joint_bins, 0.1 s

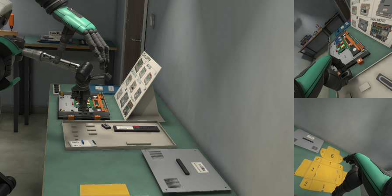R joints 8 136 41 107 121 -74 43, 438 -196 443, 0 0 -100, 100 0 0, 96, tips 15 -12 123, 21 106 124, 4 106 125, -13 107 122, -28 104 102. L joints 96 106 -97 121 52 -102 121, 304 565 77, -2 3 -100, 28 -96 -4, 19, tips 14 -30 124, 24 -64 125, 6 -64 125, -10 -43 56, -22 -42 51. Torso joints 210. Base. Camera 651 -1222 658, -4 96 -27, 99 6 8

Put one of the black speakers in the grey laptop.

128 128 128 127 128 128 128 255 128 128 128 128 128 128 128 128 128 128 128 128 128 128 128 128 137 128 119 125 140 113 11 128 128 128 128 128 128 128 128 128 128 128 128 128 128 128 127 128 128 128
